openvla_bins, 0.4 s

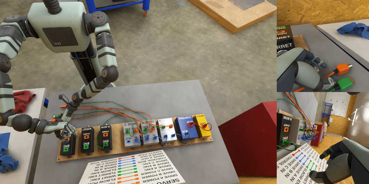R -317 215 683, 51 81 29, 82 -56 13, 20, tips 12 16 104, 12 62 105, 5 36 62, -8 34 55. L -514 180 951, -77 36 53, -8 -87 48, 16, tips 13 -19 105, 13 -59 105, 6 -37 62, -8 -34 55. Base. Camera 1778, 4 -49 -87

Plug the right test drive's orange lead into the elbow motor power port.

128 128 128 128 128 128 64 128 128 128 128 128 128 128 128 128 128 128 128 107 131 130 128 128 128 50 128 128 128 128 128 128 128 128 128 128 128 128 128 128 128
